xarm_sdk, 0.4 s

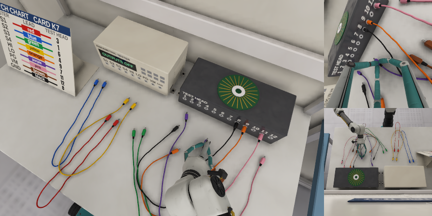R 626 -344 31, 75 -3 -66, -66 2 -75, 5, tips 0 -5 197, 11 3 199, -11 3 198. Base. Camera 386 -288 724, 40 21 -89, 47 -88 0
arm.set_servo_cartesian([626.1, -343.7, 30.8, -131.6, -0.1, -92.3])
arm.set_gripper_position(25)
arm.move_thumb(0.0, -4.5, 196.7)
arm.move_index(10.9, 2.8, 198.8)
arm.move_middle(-10.7, 3.3, 198.3)
base.move(0.0, 0.0, 0.0)

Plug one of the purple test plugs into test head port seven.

arm.set_servo_cartesian([624.2, -341.8, 17.1, -132.2, 0.0, -92.2])
arm.set_gripper_position(0)
arm.move_thumb(0.0, -2.5, 196.7)
arm.move_index(-0.1, -0.2, 195.8)
arm.move_middle(-0.7, 0.3, 195.3)
base.move(-0.2, 0.0, 0.0)
